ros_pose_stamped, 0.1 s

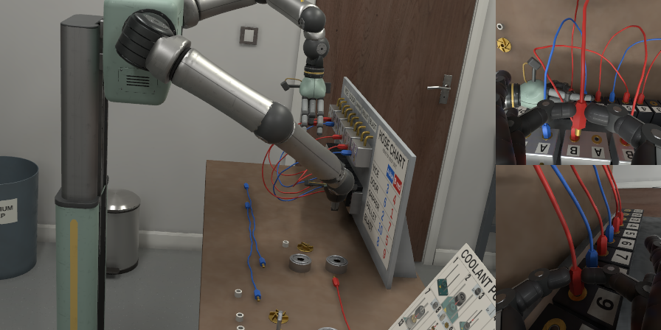R 637 114 83, 13 87 -48, -1 48 88, 8, tips 0 -16 129, 23 78 145, 0 9 129, -23 84 143. L 535 135 286, 3 -6 -100, 3 100 -6, 7, tips 0 15 128, 23 -79 145, 0 -9 130, -23 -78 145. Base. Camera 236 -1722 818, 6 94 -34, 100 -3 9
right_pose: {position: {x: 0.6366, y: 0.1142, z: 0.0830}, orientation: {x: 0.031, y: 0.859, z: 0.507, w: 0.060}}
right_gripper: {position: 0.0076}
right_thumb: {thumb_x: 0.0000, thumb_y: -0.0160, thumb_z: 0.1289}
right_index: {index_x: 0.0230, index_y: 0.0780, index_z: 0.1448}
right_middle: {middle_x: 0.0000, middle_y: 0.0093, middle_z: 0.1288}
right_ring: {ring_x: -0.0230, ring_y: 0.0840, ring_z: 0.1431}
left_pose: {position: {x: 0.5346, y: 0.1349, z: 0.2859}, orientation: {x: 0.015, y: 0.999, z: -0.028, w: 0.015}}
left_gripper: {position: 0.0071}
left_thumb: {thumb_x: 0.0000, thumb_y: 0.0153, thumb_z: 0.1276}
left_index: {index_x: 0.0230, index_y: -0.0792, index_z: 0.1449}
left_middle: {middle_x: 0.0000, middle_y: -0.0095, middle_z: 0.1301}
left_ring: {ring_x: -0.0230, ring_y: -0.0779, ring_z: 0.1447}
base: {forward: 0.0000, left: 0.0000, turn_left: 0.000}

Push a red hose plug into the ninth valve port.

right_pose: {position: {x: 0.6499, y: 0.1106, z: 0.0843}, orientation: {x: 0.033, y: 0.859, z: 0.506, w: 0.067}}
right_gripper: {position: 0.0000}
right_thumb: {thumb_x: 0.0000, thumb_y: 0.0015, thumb_z: 0.1176}
right_index: {index_x: 0.0230, index_y: 0.0777, index_z: 0.1450}
right_middle: {middle_x: 0.0000, middle_y: -0.0158, middle_z: 0.1115}
right_ring: {ring_x: -0.0230, ring_y: 0.0887, ring_z: 0.1397}
left_pose: {position: {x: 0.5360, y: 0.1348, z: 0.2851}, orientation: {x: 0.015, y: 0.999, z: -0.027, w: 0.014}}
left_gripper: {position: 0.0000}
left_thumb: {thumb_x: 0.0000, thumb_y: 0.0006, thumb_z: 0.1186}
left_index: {index_x: 0.0230, index_y: -0.0789, index_z: 0.1451}
left_middle: {middle_x: 0.0000, middle_y: 0.0145, middle_z: 0.1111}
left_ring: {ring_x: -0.0230, ring_y: -0.0779, ring_z: 0.1445}
base: {forward: -0.0001, left: 0.0000, turn_left: 0.000}
